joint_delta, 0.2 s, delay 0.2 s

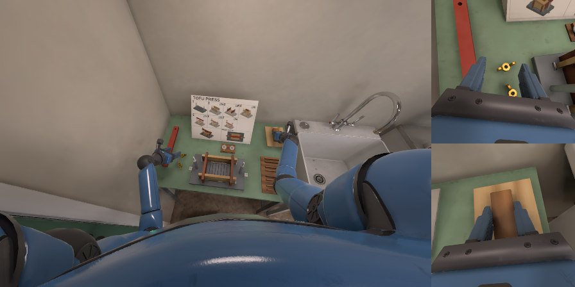R joints 35 21 59 28 -37 142, 629 -520 54, 73 -16 -67, -22 -98 0, 40. L joints 9 -2 99 32 -64 132, 551 181 103, 60 -39 -70, -55 -84 0, 60. Torso joints 758. Base. Camera 99 -10 869, 53 -7 -85, -14 -99 0

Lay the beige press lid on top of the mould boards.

R496436663457408556490 L501499501501500499500 B500500500
